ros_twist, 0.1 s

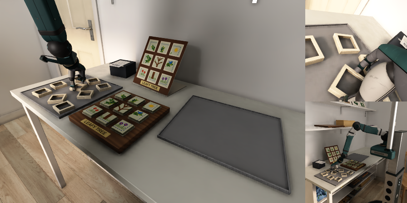R 481 395 24, -8 12 -99, 86 50 -1, 37, tips 15 10 125, 15 79 126, 6 44 67. Camera 172 -353 351, 66 57 -50, 66 -75 2

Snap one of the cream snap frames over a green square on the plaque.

twist: {linear: {x: 0.005, y: -0.015, z: 0.077}, angular: {x: 0.00, y: 0.00, z: 0.00}}
gripper: {position: 0.021}
thumb: {thumb_x: 0.005, thumb_y: 0.052, thumb_z: -0.020}
index: {index_x: 0.007, index_y: -0.049, index_z: -0.025}
middle: {middle_x: 0.000, middle_y: 0.000, middle_z: -0.014}
